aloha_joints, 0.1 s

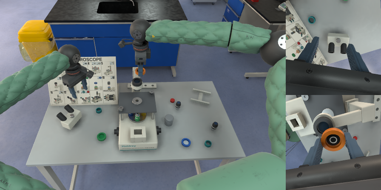R joints 127 9 -109 85 -54 83 -20, 741 165 355, 2 0 -100, 100 -3 2, 48. L joints -38 116 48 108 110 -89 -90, 689 462 272, 1 0 -100, -81 59 0, 61. Torso joints 580. Camera -24 206 950, 71 -5 -71, -6 -100 2
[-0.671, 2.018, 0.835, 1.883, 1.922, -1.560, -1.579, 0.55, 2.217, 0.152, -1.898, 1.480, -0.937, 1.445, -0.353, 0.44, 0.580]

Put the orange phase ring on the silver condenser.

[-0.672, 2.020, 0.836, 1.881, 1.923, -1.560, -1.578, 0.55, 2.219, 0.140, -1.887, 1.505, -0.935, 1.427, -0.337, 0.35, 0.579]
